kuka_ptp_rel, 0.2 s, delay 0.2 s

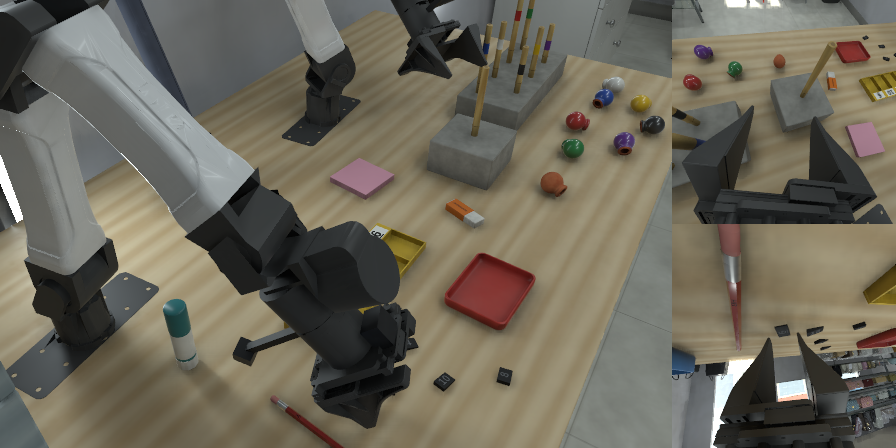R joints 7 3 131 8 83 -9, 420 -243 19, 58 19 -79, -31 95 1, 34. L joints -54 -22 144 49 36 100, 305 358 138, 71 -40 -58, -50 -87 -2, 75. Camera 565 -587 576, -36 68 -64, 88 48 0

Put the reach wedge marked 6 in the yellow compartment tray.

R: PTP_REL {A1 0.03, A2 0.00, A3 0.00, A4 0.00, A5 0.06, A6 0.01}
